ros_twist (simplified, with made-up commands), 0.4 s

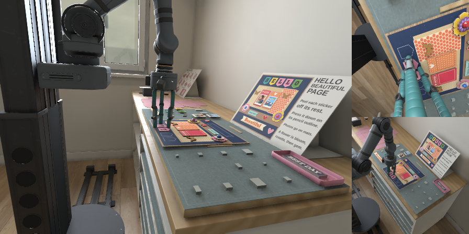R 361 -84 40, -1 -1 -100, 91 42 -1, 45. Base. Camera 220 -791 251, 26 93 -25, 97 -25 7

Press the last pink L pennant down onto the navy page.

twist: {linear: {x: 0.030, y: 0.018, z: 0.018}, angular: {x: 0.00, y: 0.00, z: 0.00}}
gripper: {position: 0.028}
cmd_vel: {linear: {x: 0.000, y: 0.000}, angular: {z: 0.000}}
